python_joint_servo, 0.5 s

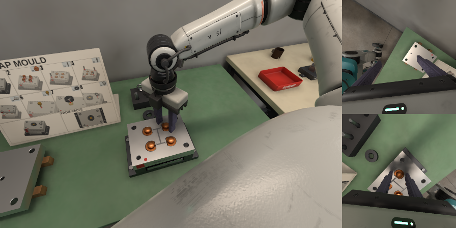R joints 114 45 -123 118 -81 69 139, 393 -197 106, -1 0 -100, -95 -30 1, 46. L joints 150 65 -133 115 115 -93 -27, 370 330 271, 0 0 -100, 93 36 0, 128. Torso joints 363. Base. Head -34 50. Camera 133 -43 526, 53 -36 -77, -56 -83 0
right.servo_j([1.989, 0.781, -2.148, 2.059, -1.417, 1.202, 2.426])
right.gripper.move(0.046)
left.servo_j([2.611, 1.139, -2.314, 2.011, 2.010, -1.626, -0.469])
left.gripper.move(0.128)
torso.move(0.363)
base.move(0.000, 0.000, 0.000)
head.move(-0.598, 0.880)

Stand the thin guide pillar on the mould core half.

right.servo_j([2.012, 0.763, -2.133, 1.824, -1.311, 1.265, 2.388])
right.gripper.move(0.036)
head.move(-0.596, 0.880)
